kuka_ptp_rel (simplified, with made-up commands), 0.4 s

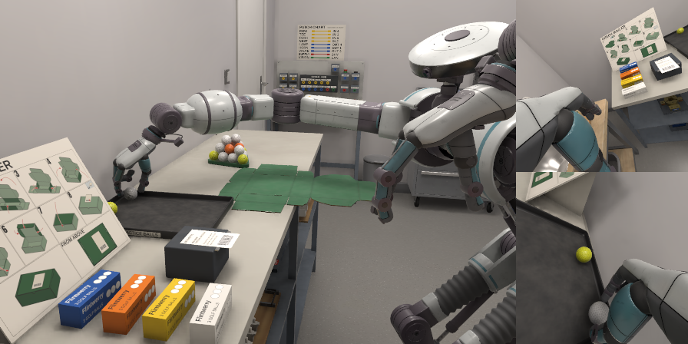R joints 131 42 -98 65 84 -50 -4, 1017 -346 42, 11 -21 -97, 89 45 0, 29, tips 21 23 154, 22 92 155, 9 54 92. L joints 35 80 46 121 87 -100 24, 518 521 278, 0 0 -100, -100 0 0, 119, tips 21 14 152, 30 -130 154, 6 -130 154. Torso joints 289. Base. Camera 862 1070 494, -17 -95 -28, -98 17 1

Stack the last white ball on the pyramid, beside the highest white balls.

R: PTP_REL {A1 -0.39, A2 -0.08, A3 0.09, A4 -0.32, A5 0.02, A6 0.27, A7 -0.23}
R: GRIP(7.5)
R: SET_thumb({thumb_x 0.4, thumb_y 3.2, thumb_z -0.3})
R: SET_index({index_x 0.8, index_y -5.0, index_z -0.2})
L: PTP_REL {A1 -0.04, A2 0.18, A3 -0.13, A4 0.00, A5 0.03, A6 0.16, A7 0.11}
